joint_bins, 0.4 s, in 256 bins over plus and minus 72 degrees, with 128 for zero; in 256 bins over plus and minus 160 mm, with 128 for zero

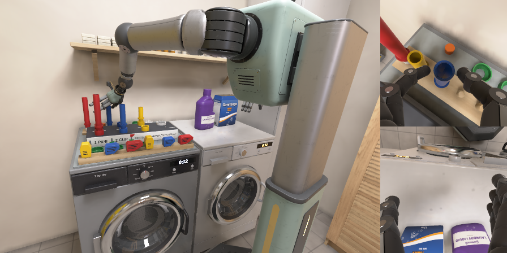R joints -24 110 19 143 -71 5 61, 325 -351 211, 0 0 -100, 0 100 0, 126, tips 0 -75 145, 23 74 147, 0 74 147, -23 74 147. L joints 93 27 -124 56 -36 -17 -127, 843 358 162, 67 25 -70, 34 -94 -1, 38, tips 0 29 145, 23 -103 129, 0 -27 146, -23 -99 133. Torso joints 839. Base. Camera -304 613 409, 75 -58 -30, -59 -80 6

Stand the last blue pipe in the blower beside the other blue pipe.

128 128 128 128 128 128 128 255 128 128 128 128 128 128 128 128 128 128 128 128 126 127 128 126 130 128 128 46 128 124 128 128 128 128 128 133 128 128 128 128 128 128 128 128
